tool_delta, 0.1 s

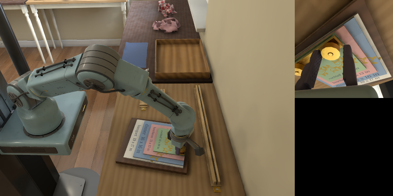R 92 754 553, 0 100 -1, -58 -1 -81, 39. Base. Camera 819, -2 65 76, 100 4 0

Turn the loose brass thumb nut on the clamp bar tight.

R506499500500500461501 B500500500
